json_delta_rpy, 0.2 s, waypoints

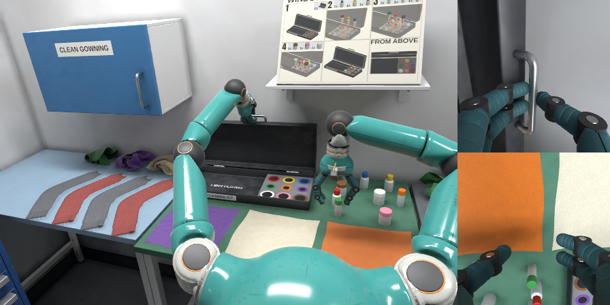R 432 -90 144, 0 1 -100, 14 99 1, 52, tips 0 -35 145, 12 34 147, -12 34 146. L 814 201 277, 76 -11 -64, 63 -9 77, 5, tips 0 10 145, 12 -12 147, -12 -12 147. Base. Camera -435 1 698, 88 22 -42, 21 -98 -8

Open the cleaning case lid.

{"right": {"position": {"x": -0.1, "y": -0.2, "z": 0.0}, "grip": 0.42, "thumb": {"thumb_x": 0.0, "thumb_y": 0.0, "thumb_z": 0.1}, "index": {"index_x": 0.0, "index_y": 0.4, "index_z": 0.1}, "middle": {"middle_x": 0.0, "middle_y": 0.4, "middle_z": 0.1}}, "left": {"position": {"x": 8.5, "y": -1.6, "z": -0.1}, "rotation": {"roll": 0.0, "pitch": -0.1, "yaw": 0.0}, "grip": 0.00, "thumb": {"thumb_x": 0.0, "thumb_y": -8.2, "thumb_z": -3.6}, "index": {"index_x": 0.0, "index_y": 6.9, "index_z": -2.6}, "middle": {"middle_x": 0.0, "middle_y": 7.2, "middle_z": -2.8}}}
